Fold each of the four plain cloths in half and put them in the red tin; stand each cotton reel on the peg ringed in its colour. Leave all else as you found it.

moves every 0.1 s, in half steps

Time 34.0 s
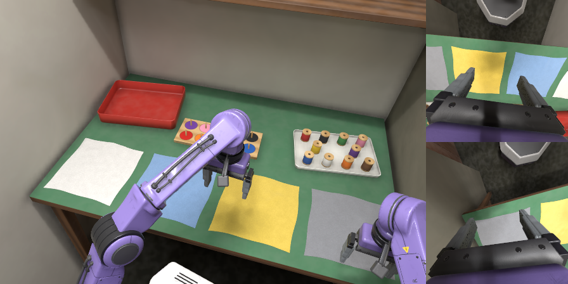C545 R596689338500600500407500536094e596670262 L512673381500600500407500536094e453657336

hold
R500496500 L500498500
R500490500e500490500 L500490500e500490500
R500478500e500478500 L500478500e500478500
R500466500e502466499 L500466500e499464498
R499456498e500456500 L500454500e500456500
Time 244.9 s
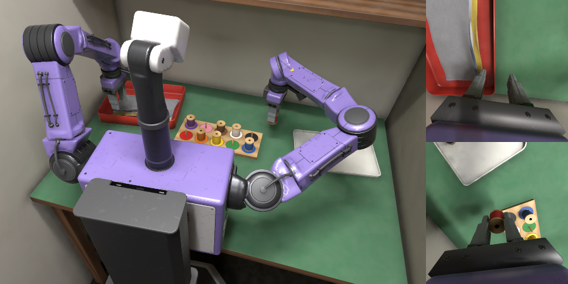C545 R556695480501600500457500410031e593636404 L414694495500600500470500405048e406594424

R393498501501490502500
R391498502501490502500
R391500502500492500500
R391500502500492500500
R393502501499492503500
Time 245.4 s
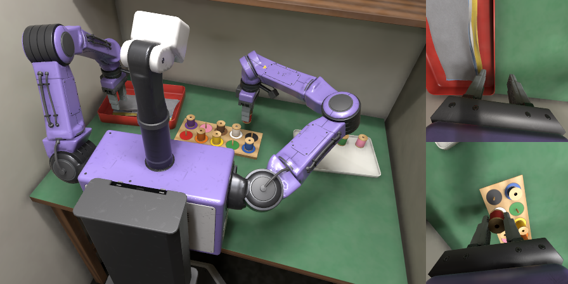C545 R532695480501600500463501407031e584633415 L414694495500600500470500405048e406594424

R393502501499490503500
R393502501501492502500
R393504501500492500500
R394506502500492500500
R394508502501490502500
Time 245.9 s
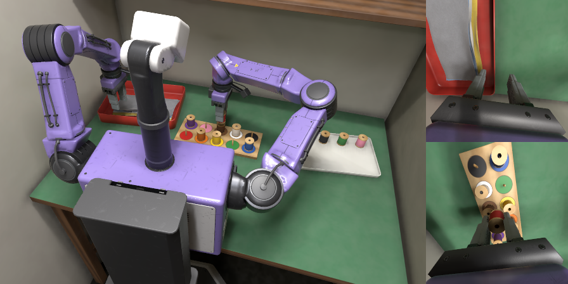C545 R508695480501600500469500405031e571632426 L414694495500600500470500405048e406594424

R394510502501492502500
R396512501501494502500
R402514500
R412518500
R426520500
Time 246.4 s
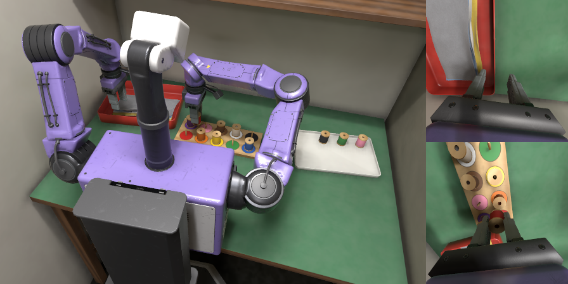C545 R486698480501600500473500404031e556633434 L414694495500600500470500405048e406594424

R442524502
R461528502
R477530501
R490526499
R497516499
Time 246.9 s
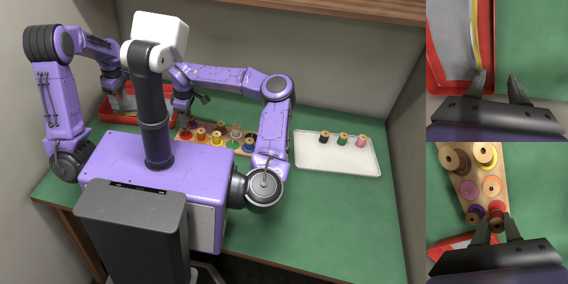C545 R477704480500600500473500404031e549637438 L414694495500600500470500405048e406594424

R500508500
hold
hold
hold
R502502499
R503506501
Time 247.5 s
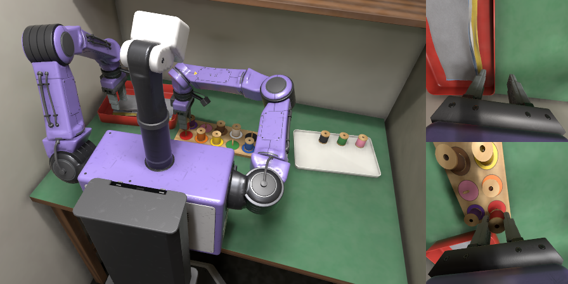C545 R477706480500600500473500404031e549637438 L414694495500600500470500405048e406594424

R503510501500498500500
R501512502
R500510500
R500510500
R499510498
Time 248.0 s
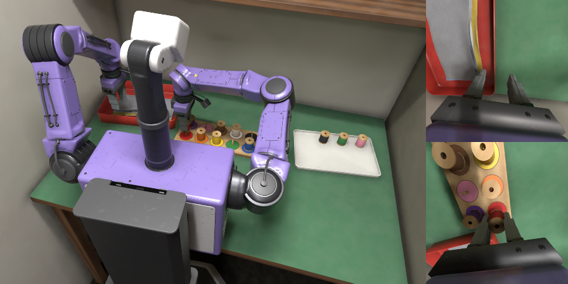C545 R477708480500600500474500403031e549639438 L414694495500600500470500405048e406594424

R500512500
R500512500
R500514500
R499514498
R499514498
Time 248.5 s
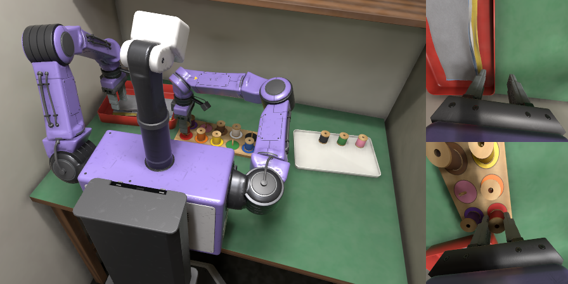C545 R477711480500600500474500403031e549640439 L414694495500600500470500405048e406594424

R500512500
R500512500
R500512500
R500512500
R502512499
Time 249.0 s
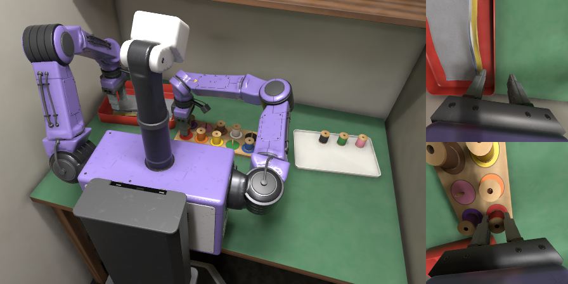C545 R477714480500600500474500403031e549642439 L414694495500600500470500405048e406594424

R502510499
R500508500
R500506500
hold
R500504500
hold
R500500500
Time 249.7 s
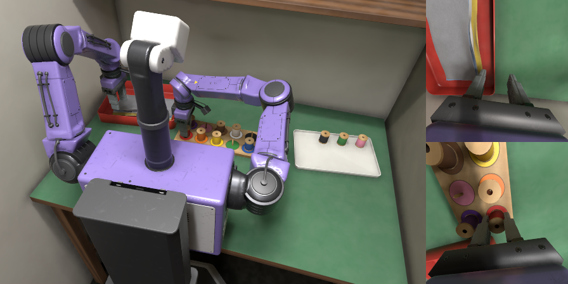C545 R477715480500600500474500403031e549643440 L414694495500600500470500405048e406594424

hold
hold
hold
hold
hold
R500500500500500500512
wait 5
R500492500
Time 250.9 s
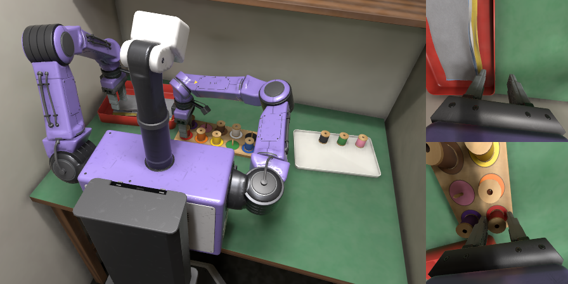C545 R477715480500600500474500403043e549642440 L414694495500600500470500405048e406594424

R500484500
R502468499
R506458498
R519446500
R538442499
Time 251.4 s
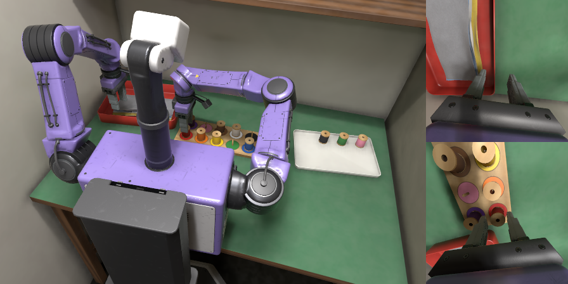C545 R479707480500600500474500403043e550639438 L414694495500600500470500405048e406594424

R565446498
R589456497
R605470496500502500500
R611480494499504498500
R614486495499508498500
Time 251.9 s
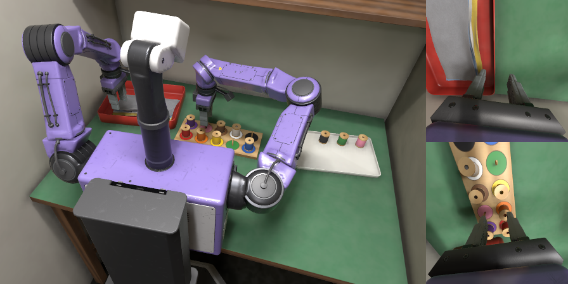C545 R499699479500600501473500404043e565634431 L414694495500600500470500405048e406594424

R614490495499510498505
R615494497500512500500
R615496497500510500500
R615498497499512498500
R614498495499512498500
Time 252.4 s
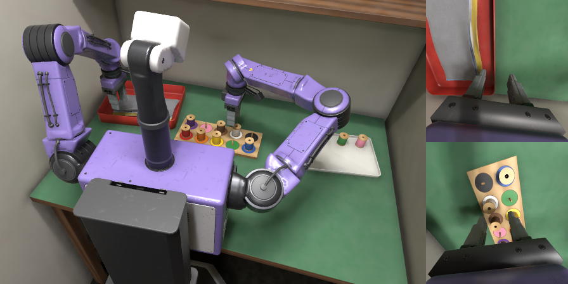C545 R525697479500600501465500406048e581634419 L414694495500600500470500405048e406594424

R614500495499512498500
R614502495499510498500
R614502495499510498500
R615504497499512498500
R613504498500512500500
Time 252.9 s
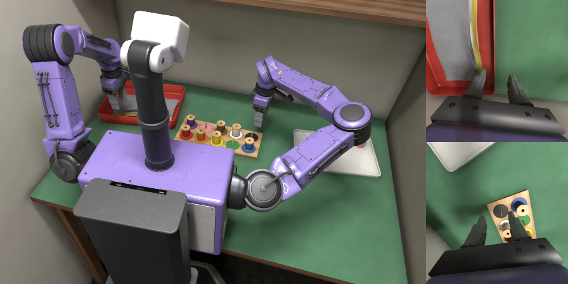C545 R550698478500600500457500410048e591636407 L414694495501600500470500405048e406594424

R612506496500512500500
R612506496499512498500
R614506495499512498500
R614508495499512498500
R614510495500510500500
